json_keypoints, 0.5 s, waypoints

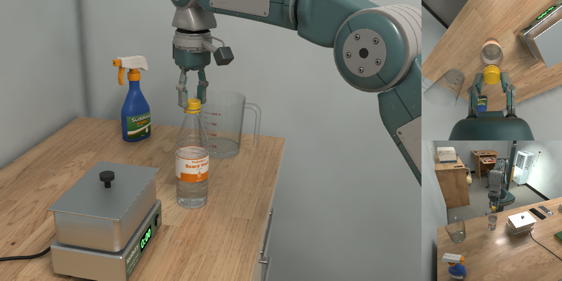R 482 -376 1130, 1 0 -100, 68 73 0, 31. Camera 346 460 1403, 11 -92 -39, -99 -13 2
{"arm": {"points": [481.8, -376.1, 1250.1, 465.1, -394.6, 1130.0, 499.7, -357.7, 1130.2]}}

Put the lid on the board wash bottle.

{"arm": {"points": [482.2, -376.2, 1241.5, 473.0, -380.3, 1121.5, 490.9, -371.5, 1121.5]}}
